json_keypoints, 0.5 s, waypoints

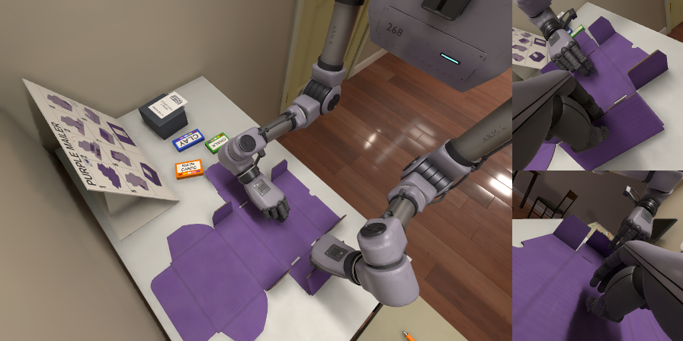R 393 -26 23, -2 41 -91, -3 91 41, 16, tips 15 32 123, 22 63 125, 5 62 125, -11 40 66, -27 38 60. L 404 153 66, 0 7 -100, 0 100 7, 0, tips 15 -32 123, 20 -48 125, 5 -46 125, -12 -43 56, -28 -40 51. Base. Camera 663 133 746, -38 -37 -85, -75 67 4
{"right": {"points": [395.0, -75.1, 132.4, 393.5, -42.1, 15.6, 392.4, -9.5, 30.3], "thumb": [15.4, 31.7, 123.4], "index": [21.9, 62.7, 125.1], "middle": [5.0, 62.1, 124.8], "ring": [-11.3, 40.0, 66.1], "little": [-27.1, 37.7, 59.6]}, "left": {"points": [403.9, 145.3, 185.7, 404.1, 163.3, 66.7, 404.1, 143.3, 65.3], "thumb": [14.6, -32.5, 123.2], "index": [20.4, -47.6, 124.6], "middle": [5.0, -46.2, 124.9], "ring": [-11.8, -42.8, 55.7], "little": [-27.6, -39.7, 51.1]}, "base": [0.0, 0.0, 0.000]}

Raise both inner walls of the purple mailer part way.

{"right": {"points": [393.9, -77.5, 125.0, 392.9, -55.2, 3.4, 391.2, -1.2, 27.8], "thumb": [8.5, 8.4, 125.4], "index": [21.8, 62.9, 125.2], "middle": [5.0, 62.3, 124.9], "ring": [-11.3, 40.0, 66.2], "little": [-27.1, 37.7, 60.1]}, "left": {"points": [402.2, 140.4, 239.0, 402.3, 134.8, 118.7, 402.3, 115.0, 121.3], "thumb": [17.7, -46.8, 119.1], "index": [19.3, -39.5, 121.3], "middle": [5.0, -38.1, 119.8], "ring": [-11.7, -42.8, 55.6], "little": [-27.2, -38.9, 51.8]}, "base": [-0.1, -0.3, 0.000]}
